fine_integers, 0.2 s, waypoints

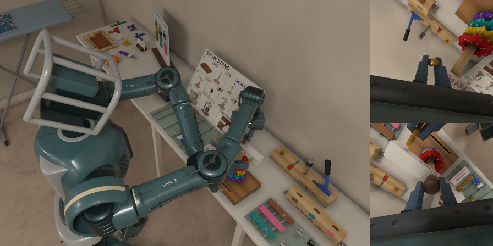R 580 -5 1055, -2 2 -100, -94 35 3, 32. L 542 -93 1016, 87 4 -49, -28 86 -43, 14. Base. Camera 134 -652 1932, 22 65 -72, 95 -32 -1
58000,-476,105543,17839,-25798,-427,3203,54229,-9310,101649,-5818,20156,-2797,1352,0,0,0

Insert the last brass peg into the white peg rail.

58000,-478,105552,17840,-25799,-426,0,54704,-9154,101649,-5818,20153,-2798,0,3,13,1
